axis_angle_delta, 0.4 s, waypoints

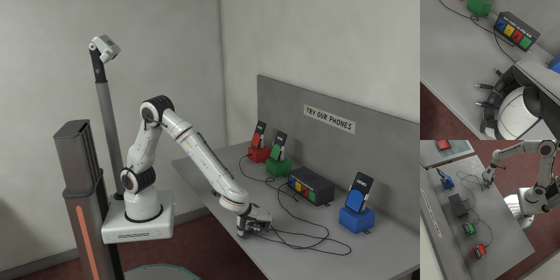R 498 -181 798, -12 12 -99, 79 61 -3, 0, tips 24 51 155, 26 80 157, 9 62 105, -14 58 93, -31 55 84. Base. Camera 348 -1333 1697, 2 92 -38, 100 -5 -7

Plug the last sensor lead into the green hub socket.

position: 0.0 -0.1 -0.1; rotation: -0.27 -0.09 0.96 0.4; thumb: 0.3 1.9 -1.0; index: 0.3 -1.8 -1.1; middle: 0.0 -0.1 -0.5; ring: 0.0 0.0 -0.4; little: 0.1 0.1 -0.4
base: 0.0 -0.1 0.0
